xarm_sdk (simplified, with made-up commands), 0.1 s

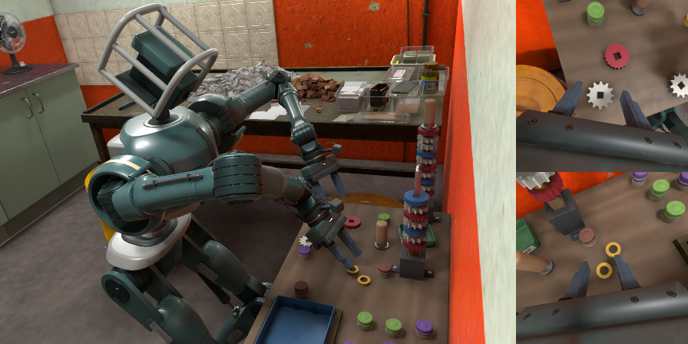R 502 -25 45, 65 -12 -75, -17 -99 1, 42. L 399 231 46, 45 -24 -86, -47 -88 0, 64. Base. Camera 675 -863 741, -38 80 -46, 92 37 -12
right.set_servo_cartesian([502.3, -25.2, 44.9, 179.2, -41.4, -9.4])
right.set_gripper_position(324)
left.set_servo_cartesian([398.6, 231.3, 46.0, 179.9, -30.5, -28.2])
left.set_gripper_position(491)
base.move(0.0, 0.0, 0.0)

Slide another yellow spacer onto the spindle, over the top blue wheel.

right.set_servo_cartesian([502.3, -24.2, 34.9, 179.2, -41.3, -9.3])
left.set_servo_cartesian([398.6, 231.4, 45.9, 179.9, -30.5, -28.2])
base.move(-0.1, -0.1, 0.0)
